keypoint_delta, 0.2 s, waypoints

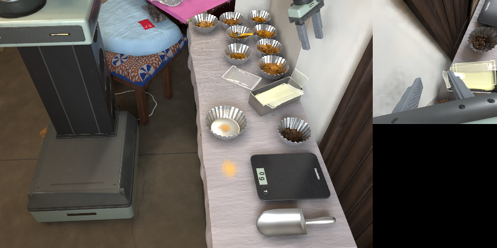R 417 646 938, 39 91 -16, -75 21 -63, 56. Camera 907, 0 75 66, 100 0 0

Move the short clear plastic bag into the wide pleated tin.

R499528500
